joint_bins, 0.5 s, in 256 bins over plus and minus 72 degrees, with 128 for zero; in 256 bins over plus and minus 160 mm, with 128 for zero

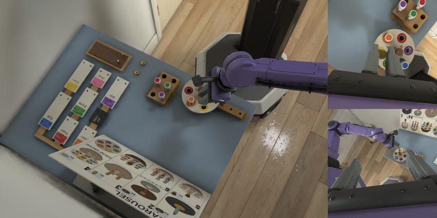R joints 144 63 85 122 121 70 -5, 355 -65 583, 24 75 -61, 83 -49 -27, 94. L joints 82 65 79 121 54 60 2, 477 176 143, 31 -30 -90, -69 -72 0, 19. Torso joints 808. Camera 775 456 1137, -17 -31 -93, -75 66 -9

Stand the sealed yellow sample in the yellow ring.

128 128 128 128 128 128 128 255 127 128 127 127 129 127 127 0 128
